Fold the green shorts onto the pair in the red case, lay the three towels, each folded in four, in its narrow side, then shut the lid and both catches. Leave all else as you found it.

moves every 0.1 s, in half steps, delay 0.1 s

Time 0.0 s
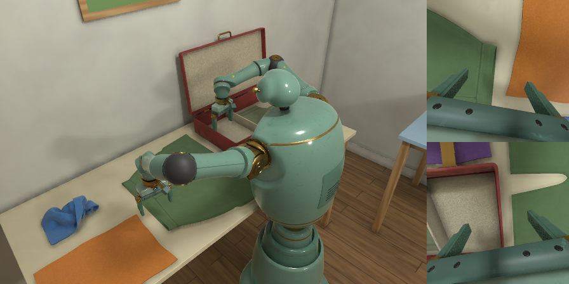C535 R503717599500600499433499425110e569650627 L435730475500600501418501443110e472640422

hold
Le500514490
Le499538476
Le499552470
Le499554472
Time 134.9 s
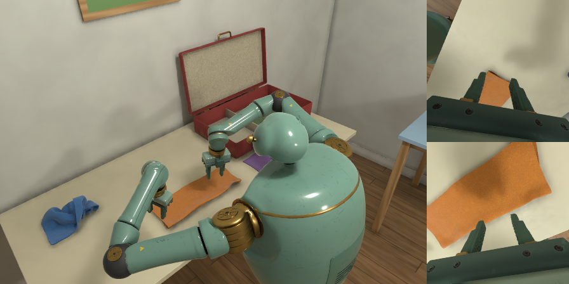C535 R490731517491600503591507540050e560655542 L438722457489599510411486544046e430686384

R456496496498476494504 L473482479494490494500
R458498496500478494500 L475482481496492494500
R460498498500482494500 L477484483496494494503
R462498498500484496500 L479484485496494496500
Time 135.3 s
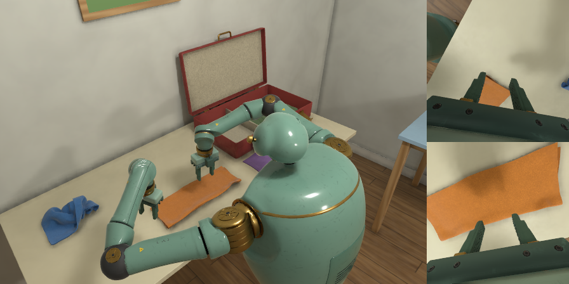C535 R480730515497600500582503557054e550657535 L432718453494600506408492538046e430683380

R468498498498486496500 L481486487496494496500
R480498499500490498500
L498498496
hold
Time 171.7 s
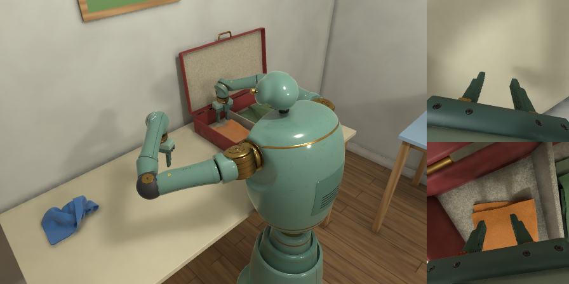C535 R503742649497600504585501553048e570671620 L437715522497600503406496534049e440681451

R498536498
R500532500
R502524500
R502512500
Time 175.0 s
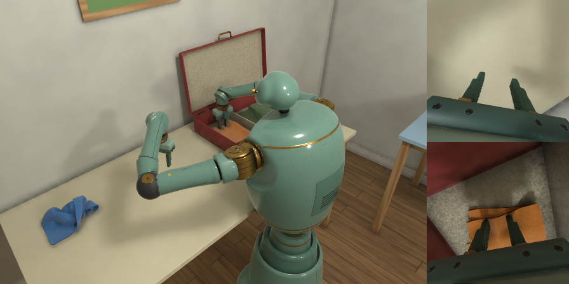C535 R503753649498600504585500553033e568678618 L437715522497600504406496534049e440681451

R500506500
hold
R500504498500500500495
hold
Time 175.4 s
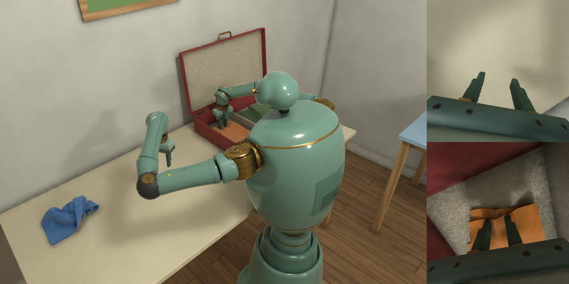C535 R503753649497600504585500553026e568678618 L437715522497600504406496534049e440681451

R500506500
hold
R500504500498500500492
hold
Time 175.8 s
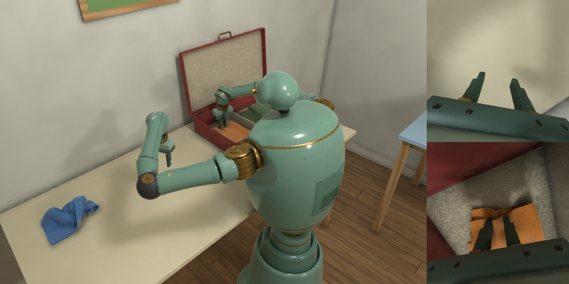C535 R503753649497600504585500553022e568678618 L437715522497600504406496534049e440681451

R500506498
hold
R500506498500500500494
hold
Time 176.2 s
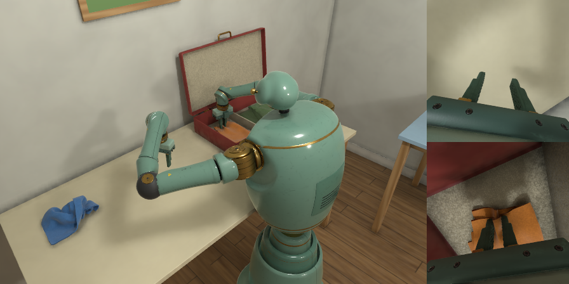C535 R503752649497600503585500553013e568678618 L437715522497600504406496534049e440681451

R500504498500500500493
R500504500500500500493
hold
hold
R502506498500500500495
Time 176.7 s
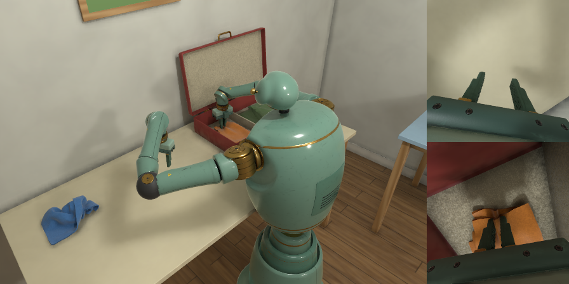C535 R503752649497600504585500553011e568678618 L437715522497600504406496534049e440681451

hold
hold
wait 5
R502496496
R504488492
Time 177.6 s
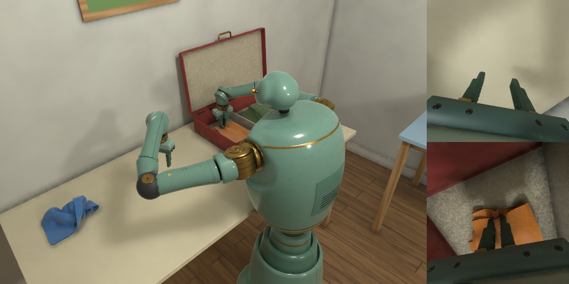C535 R503752649497600504585500553011e568678618 L437715522497600504406496534049e440681451

R507480488498498500500
R509474488
R509470484498498498500
R509468484498498498500
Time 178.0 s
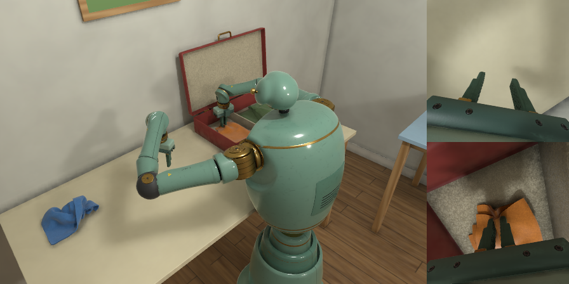C535 R504748647497600503584501554010e571674620 L437715522497600503406496534049e440681451

R511468483498498498500
R513466481496498498500
R513464479496496498500
R513462477
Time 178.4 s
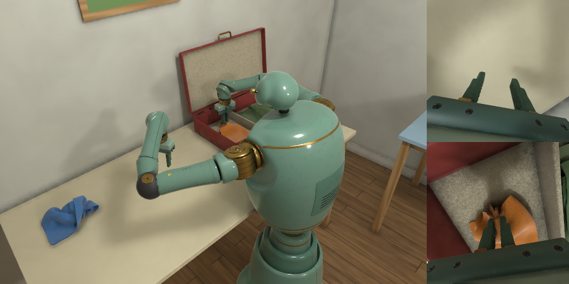C535 R506740643499600501583500555010e574669621 L437715522497600503406496534049e440681451

R515460475498498498500
R515462473496496498500
R515462473496496498500
R517462473496496496500
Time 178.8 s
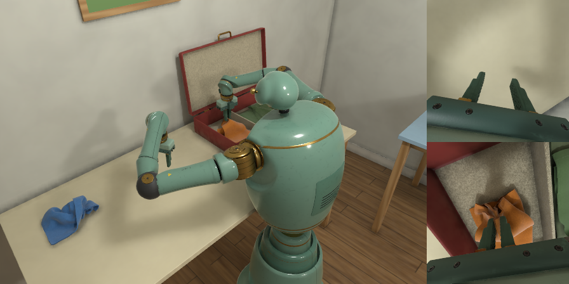C535 R510732637500600500582501558010e579663623 L437715522497600503406496534049e440681451

R519464471494496496500
R517464471494496496500
R517466471496496496500
R517468471496498496500
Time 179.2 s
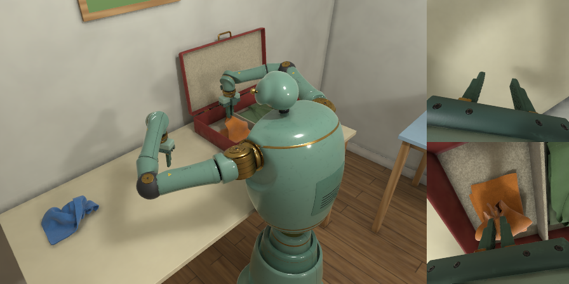C535 R514724631502600497580500560010e583657623 L437715522497600503406496534049e440681451

R517470473496498496500
R517472475496496496500
R515474475496496498500
R513476477496498498500
